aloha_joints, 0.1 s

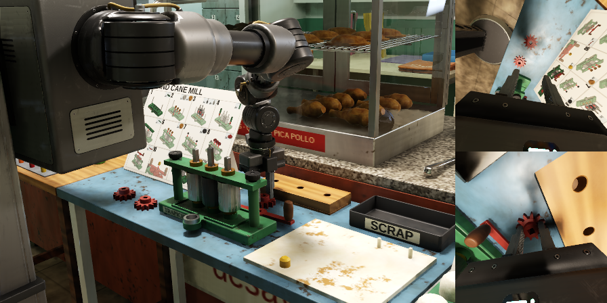R joints 86 1 -121 67 -60 8 85, 572 -72 26, 0 0 -100, 96 -28 0, 29. L joints 120 34 -119 133 -65 10 109, 407 233 241, 0 0 -100, 97 24 0, 48. Torso joints 802. Base. Camera -442 -908 557, 69 65 -30, 67 -74 -5
[2.086, 0.587, -2.082, 2.319, -1.135, 0.174, 1.903, 0.44, 1.496, 0.013, -2.108, 1.161, -1.046, 0.134, 1.492, 0.27, 0.802, 0.000, 0.000, 0.000]

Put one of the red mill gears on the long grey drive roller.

[2.087, 0.587, -2.081, 2.322, -1.135, 0.174, 1.905, 0.44, 1.525, 0.030, -2.087, 1.211, -1.069, 0.129, 1.514, 0.00, 0.802, 0.000, 0.000, 0.000]
